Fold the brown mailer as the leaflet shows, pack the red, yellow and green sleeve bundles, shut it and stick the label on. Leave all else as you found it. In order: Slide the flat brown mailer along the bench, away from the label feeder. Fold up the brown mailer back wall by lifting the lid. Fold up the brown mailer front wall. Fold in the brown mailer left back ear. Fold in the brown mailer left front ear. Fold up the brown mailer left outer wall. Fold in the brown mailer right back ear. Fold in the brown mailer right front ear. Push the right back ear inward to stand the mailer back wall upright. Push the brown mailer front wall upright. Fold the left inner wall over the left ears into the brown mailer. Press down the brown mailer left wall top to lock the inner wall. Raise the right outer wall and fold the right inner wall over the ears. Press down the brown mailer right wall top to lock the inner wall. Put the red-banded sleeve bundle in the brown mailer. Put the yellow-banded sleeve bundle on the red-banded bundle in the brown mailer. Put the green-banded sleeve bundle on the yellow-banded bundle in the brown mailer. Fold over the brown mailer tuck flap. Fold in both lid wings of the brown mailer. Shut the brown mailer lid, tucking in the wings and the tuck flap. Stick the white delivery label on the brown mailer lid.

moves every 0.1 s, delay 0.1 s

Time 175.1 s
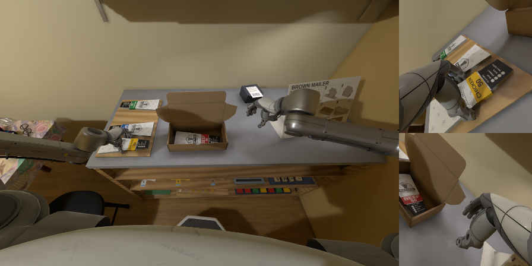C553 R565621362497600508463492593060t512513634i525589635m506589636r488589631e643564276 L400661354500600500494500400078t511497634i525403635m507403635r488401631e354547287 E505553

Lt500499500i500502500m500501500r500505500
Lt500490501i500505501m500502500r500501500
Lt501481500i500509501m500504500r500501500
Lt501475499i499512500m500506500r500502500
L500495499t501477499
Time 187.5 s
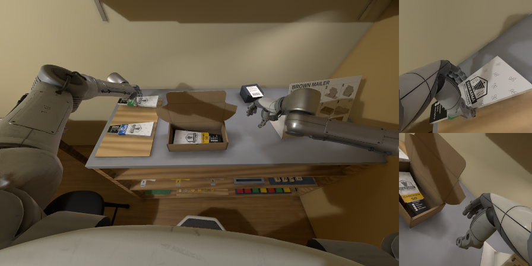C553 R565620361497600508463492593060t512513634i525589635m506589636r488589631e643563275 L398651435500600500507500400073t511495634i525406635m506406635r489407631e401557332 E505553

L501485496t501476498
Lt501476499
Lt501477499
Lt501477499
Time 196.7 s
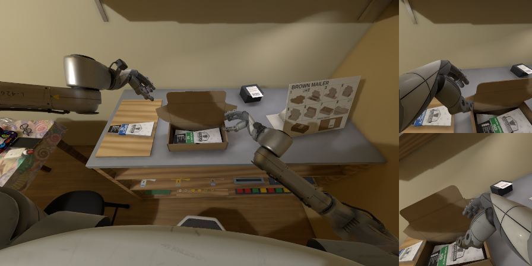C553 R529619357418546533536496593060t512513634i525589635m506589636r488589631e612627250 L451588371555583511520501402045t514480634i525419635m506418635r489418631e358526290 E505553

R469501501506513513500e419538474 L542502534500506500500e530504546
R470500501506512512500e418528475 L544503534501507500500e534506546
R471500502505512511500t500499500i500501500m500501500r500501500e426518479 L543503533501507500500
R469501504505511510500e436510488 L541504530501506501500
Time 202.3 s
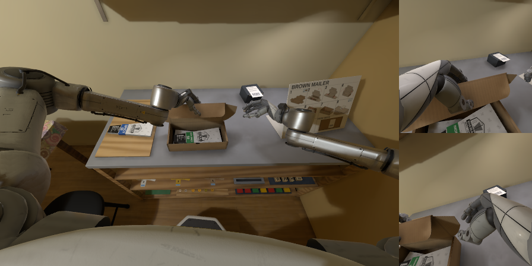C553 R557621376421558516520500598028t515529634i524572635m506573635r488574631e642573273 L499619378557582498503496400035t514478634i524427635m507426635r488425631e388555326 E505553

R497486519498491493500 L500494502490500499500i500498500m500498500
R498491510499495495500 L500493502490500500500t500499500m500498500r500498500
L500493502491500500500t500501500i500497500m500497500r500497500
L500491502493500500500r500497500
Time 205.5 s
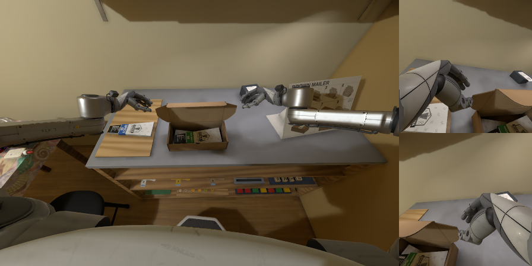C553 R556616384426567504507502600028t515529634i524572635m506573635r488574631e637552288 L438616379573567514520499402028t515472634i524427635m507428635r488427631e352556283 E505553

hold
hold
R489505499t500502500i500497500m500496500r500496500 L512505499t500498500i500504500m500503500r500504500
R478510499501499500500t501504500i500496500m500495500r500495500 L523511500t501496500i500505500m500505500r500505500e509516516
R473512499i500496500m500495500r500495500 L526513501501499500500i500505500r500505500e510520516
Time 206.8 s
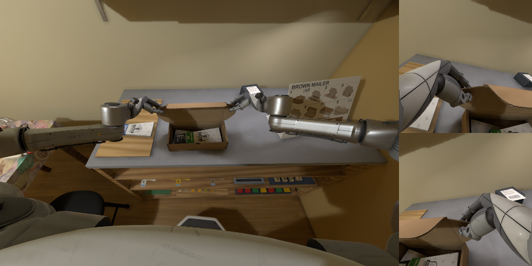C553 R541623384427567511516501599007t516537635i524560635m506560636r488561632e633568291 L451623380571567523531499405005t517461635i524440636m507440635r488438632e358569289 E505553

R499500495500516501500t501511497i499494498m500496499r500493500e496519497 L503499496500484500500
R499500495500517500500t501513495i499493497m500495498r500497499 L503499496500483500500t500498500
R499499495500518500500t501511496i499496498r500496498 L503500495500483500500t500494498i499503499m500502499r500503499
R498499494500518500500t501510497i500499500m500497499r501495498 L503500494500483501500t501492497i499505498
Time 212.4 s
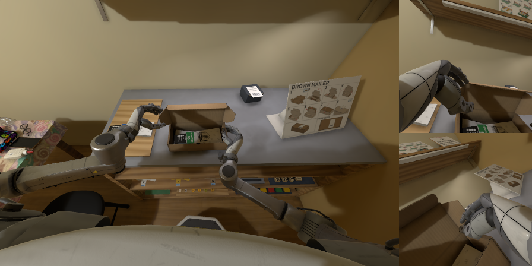C553 R533637360463516592588474540004t517541634i525560635m507560635r489561631e595636251 L461608354568559544530533410049t513482634i525416636m506416635r489416631e356586271 E505553

L553506497487513504500e525498553
L550506498487512503500e526497549
L544507499489510503500e526497543
L531508501493507502500e521500529
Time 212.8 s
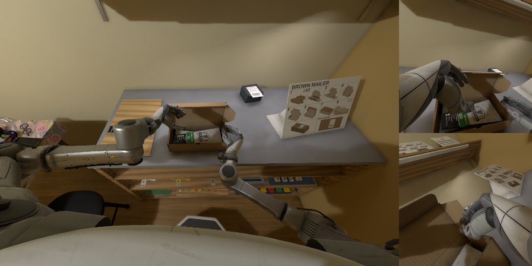C553 R533637360463516592588474540004t517541634i525560635m507560635r489561631e595636251 L483612352571568518511515402049t513482634i525416636m506416635r489416631e366587292 E505553

L519508503e514504516
L512510504499501500500
L510511505
L509512507
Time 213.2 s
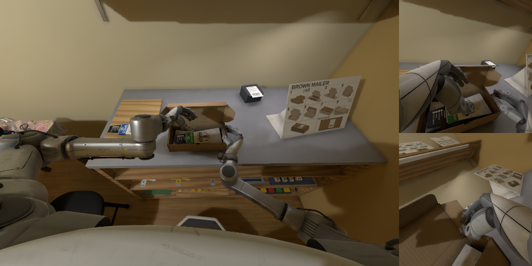C553 R533637360463516592588474540004t517541634i525560635m507560635r489561631e595636251 L493616353571570509504509400049t513482634i525416636m506416635r489416631e373588301 E505553

L509511507
L506507503
L502502500
hold
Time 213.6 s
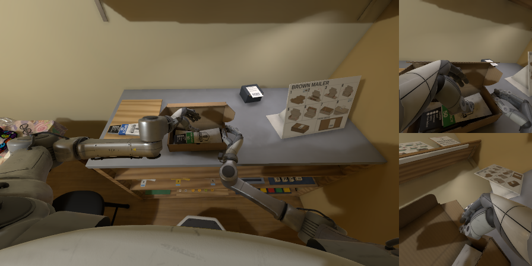C553 R533637360463516592588474540004t517541634i525560635m507560635r489561631e595636251 L497621355571570509504508400049t513482634i525416636m506416635r489416631e377592302 E505553

hold
R507498490t499496500i500504500m500504500r500504500 L494499494
R514496482500499500500t499493500i500508500m500508500r500508500 L487500489
R518492480499497498500t498490500i500510501m500511500r500510500 L481500484
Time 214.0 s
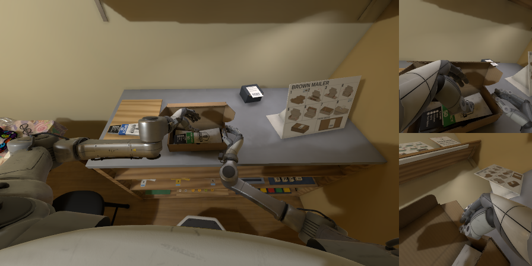C553 R534637358463516592588474540005t517540634i525561635m507561635r489562631e596636249 L496621354571570509504508400049t513482634i525416636m506416635r489416631e376592301 E505553

R521490484499494496500t498489500i500511501m500511500r500510500 L477499481e478490480
R524488491498490494500t498489500i500511500m500511500r500511500 L474499485501502501500
R526486496496487492500t498489500i500511500m500511500r500512500e546471492 L473498491502503502500
R524485499496485490500t499491500i500509500m500509500r500510500e540472488 L473496498502504503500
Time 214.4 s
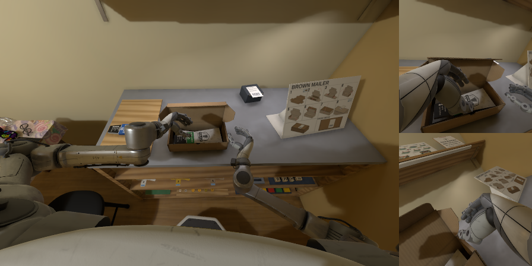C553 R542633352456521588582470548031t515527634i525574636m507574635r489574631e610630244 L486621349570571509503509400049t513482634i525416636m506416635r489416631e367588293 E505553

R521486500496485490500e531476485 L472494502503505503500
R516486502496486491500r500502500e525479490 L471493505503506503500
R511487503497487492500e521481496 L470493506503506504500
R508489505497487492500e518482501 L470493507504506504500
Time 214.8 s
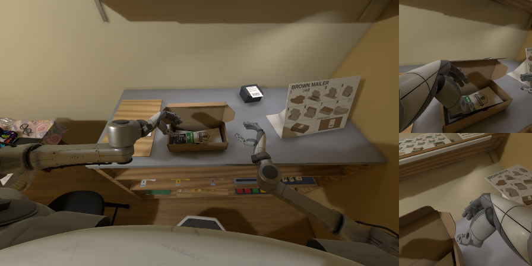C553 R550628352442534574565464567048t513519634i525583636m507583635r489584631e624619238 L473619349568573507495513401049t513482634i525416636m506416635r489416631e358576286 E505553

R506489506497487491500e517481505 L471492507504506503500
R505488507497486491500e518478510 L471492506503507504500
R504488508497485491500e519473515 L471493506503506504500
R503488508497485491500 L471493506504506504500
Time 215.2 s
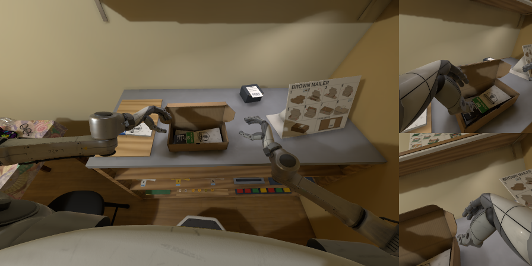C553 R553624354434545559545460580049t513519634i525583636m507583635r489584631e633610240 L461616352564577504485518403049t513482634i525416636m506416635r489416631e352563280 E505553

R503489507496485490500 L471493506504506503500
R502489507496485490500 L472493508503506503500
R502489507496485490500 L474494509503505503500
R502489507496485490500 L480496513503504503500
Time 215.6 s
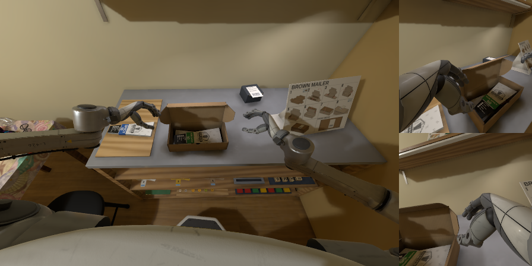C553 R553620357429558541519460590049t513519634i525583636m507583635r489584631e641594250 L448614356560580503475522406049t513482634i525416636m506416635r489416631e349554275 E505553

R502489507496485490500 L486498517502503502500
R502490507496486491500 L492499523501502501500
R501491507497487491500 L496501527500501501500
R501492507497488492500 L500502530
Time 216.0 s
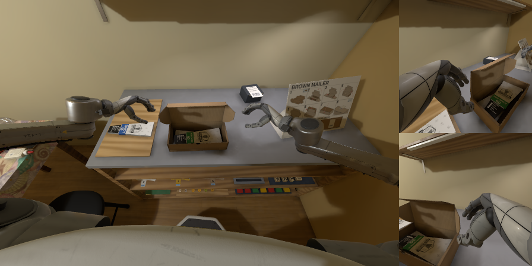C553 R554617360431570521494465593049t513519634i525583636m507583635r489584631e646575261 L441613364558582502470524408049t513482634i525416636m506416635r489416631e350550278 E505553

R500493507497489493500 L502502530
R500493508498490494500 L504502526
R500494512498491494500 L506503522
R497496523498491494500 L510505515501500500500
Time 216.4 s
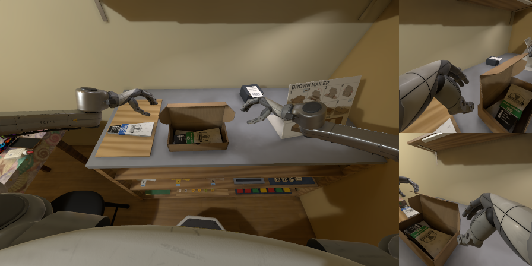C553 R554614363437577507474470592049t513519634i525583636m507583635r489584631e645564270 L442615376557582502469524408049t513482634i525416636m506416635r489416631e354550288 E505553

R495498535498492494500e480495539 L513506509
R492501543499495496500 L514508506
R489504543 L516508504501500500500
R484507531 L516507503
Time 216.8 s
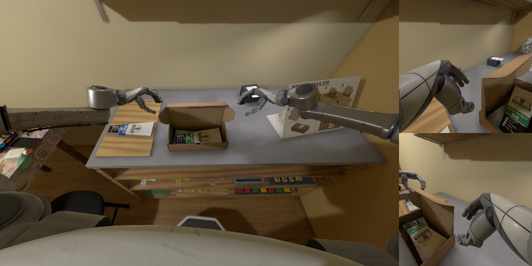C553 R553614376442582498462475589049t513519634i525583636m507583635r489584631e638561285 L447617382558582502469524408049t513482634i525416636m506416635r489416631e358553294 E505553

R479510517 L513505502
R477511509 L508502500
R478510505
R486506502501500500500
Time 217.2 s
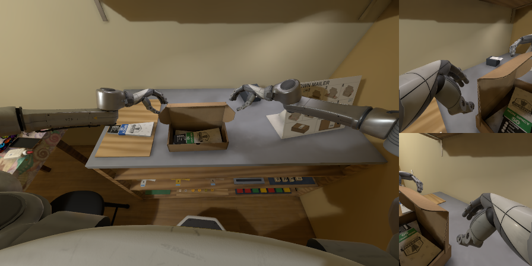C553 R544618386443582498462476589049t513519634i525583636m507583635r489584631e629565295 L452620383558582502469525408049t513482634i525416636m506416635r489416631e360557297 E505553

R495502500
hold
hold
hold
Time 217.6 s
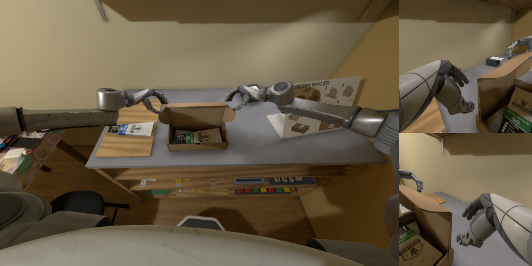C553 R541620388443582498462475589049t513519634i525583636m507583635r489584631e628567297 L452620383558582502469525408049t513482634i525416636m506416635r489416631e360557297 E505553

hold
R499499495t500497500i500503500m500503500r500503500 L501499496501500500500t499503500i500497500m500497500r500497500
R498500491501501500500t499496500i500504500m500504500r500504500 L503500493i500496500
R498500489 L504500491i500497500m500497500r500497500
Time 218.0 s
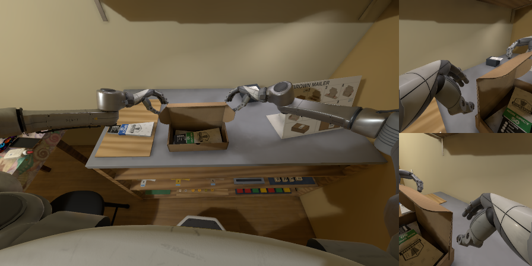C553 R540620386443582499462475589051t513517634i525584636m507585635r489585631e628567296 L453620382558582503469525408052t513483634i525415636m506415635r489414631e360558296 E505553

R498500488501500500500 L504500491501500501500t500502500
R497500487503499500500 L505500489504500501500
R497501487506500500500 L506501487506500500500
R496501485507500501500 L506501486507500500500
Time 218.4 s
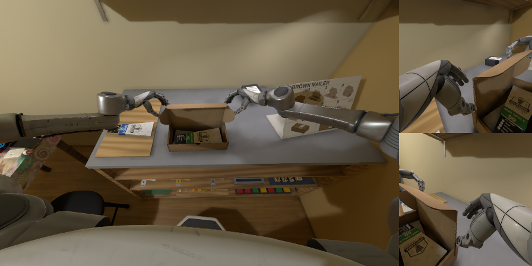C553 R539621382443582502462471588056t513515634i525587636m507587635r489588631e630567294 L454621378557582506469529410056t513485634i525413636m507413635r489412631e359560294 E505553

R495500485507500501500 L506500486507500500500
R495500486507500501500 L508501487506500500500
R494501488505500500500 L508501488505500500500
R493501491503500500500 L509501491504500500500t500501500
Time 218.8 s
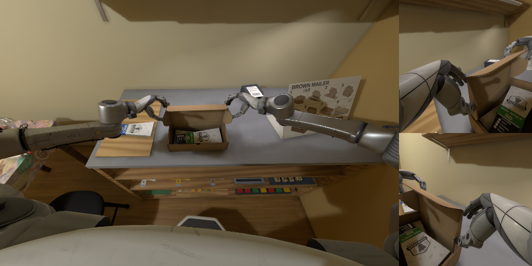C553 R537621377442581511463462585056t513515634i525587636m507587635r489588631e633572289 L457621374556581514469537413056t513485634i525413636m507413635r489412631e357570288 E505553

R491500493t500499499 L509501494
R491501493501500501500 L510500495501500499500t500501500
R490500494502500501500 L511500495502501500500
R490500494503500500500 L511500494503500500500
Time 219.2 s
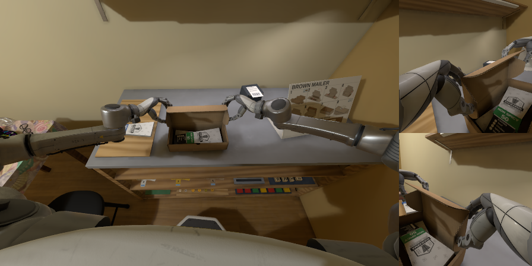C553 R533622374442581513463460584057t513514633i525587636m507587635r489588631e633573288 L461622372557581517469540414057t513486634i525413636m506413635r489412631e358574286 E505553

R491500493503500500500 L510500494503500500500e504508503
Rt500500501 L506500496
Rt500501501
R500500499 Lt500499500
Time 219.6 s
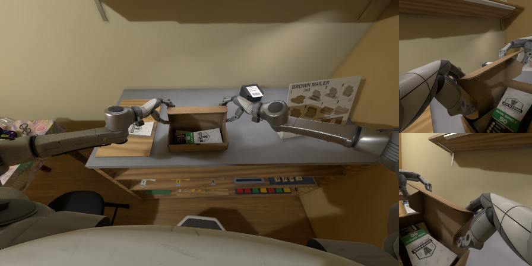C553 R530622373442580515463457582058t512513634i525587636m507587635r489588631e632574288 L464622370556580519468543415058t513487634i525412636m507413635r489412631e359577287 E505553

hold
hold
R500499499t500501500
R500500498501500500500 L501501497501500500500i500501499
R499503493505500500500t500502500 L502503493505500500500t500498500
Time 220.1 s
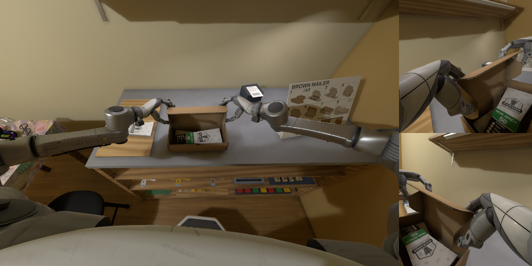C553 R530622373442580515462457582058t513514634i525587636m507587635r489588631e632574288 L464622370557580519468543415058t513486634i525412636m507413635r489412631e359577287 E505553

R499505489509500501500 L503505489509500500500
R499507486512500501500 L503507486512500500500
R499508485513500501500 L503508485513500500500i500502500
R499509486514500501500 L503510485514500500500
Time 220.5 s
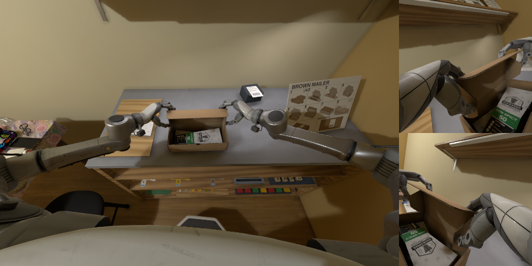C553 R530624369442577526462446576057t513515634i525588636m507587635r489588631e632585282 L464624367556577530468554422057t513485634i525412635m506413635r489412631e360588280 E505553

R499510487515500501500 L502511487514500500500i500503500
R501511488515500501500 L501511488515500501500i500504501
R502511489514500501500 L500511489515500501500
R503512489514500501500 L499512489514500500500
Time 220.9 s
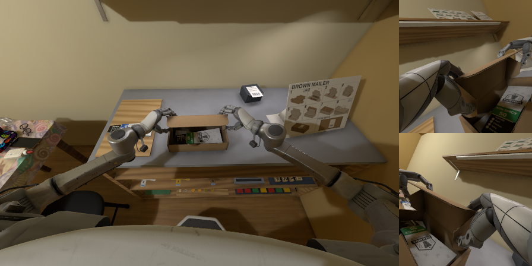C553 R530628365441570541462432562057t513515634i525588636m507587635r489588631e626609265 L465628362556569545467569435057t513485634i525411635m506413635r489412631e367608264 E505553

R503511490514500501500i501498499e448554456 L499512490513500500500i500505500
R503511491513501501500e448544463 L498512491513500501500t500499501
R502510493511501501500e455532472 L498510493512500501500
R502508494510500501500t500501499i500497500e466522481 L499508494510500500500i500505499
